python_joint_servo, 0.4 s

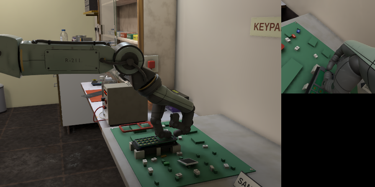R joints -8 -6 93 2 -49 -6, 537 85 31, 3 -2 -100, 98 22 3, 0, tips 22 43 129, 24 68 131, 8 54 75, -13 51 67. Torso joints 826. Base. Camera 397 -592 342, 7 96 -26, 100 -8 -1
arm.servo_j([-0.133, -0.098, 1.629, 0.038, -0.860, -0.111])
arm.gripper.move(0.000)
arm.move_thumb(0.022, 0.043, 0.129)
arm.move_index(0.024, 0.068, 0.131)
arm.move_middle(0.008, 0.054, 0.075)
arm.move_ring(-0.013, 0.051, 0.067)
torso.move(0.826)
base.move(0.000, 0.000, 0.000)

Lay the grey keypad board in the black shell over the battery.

arm.servo_j([-0.142, -0.106, 1.624, 0.002, -0.845, -0.052])
arm.move_thumb(0.023, 0.050, 0.125)
arm.move_index(0.026, 0.062, 0.128)
arm.move_middle(0.008, 0.053, 0.076)
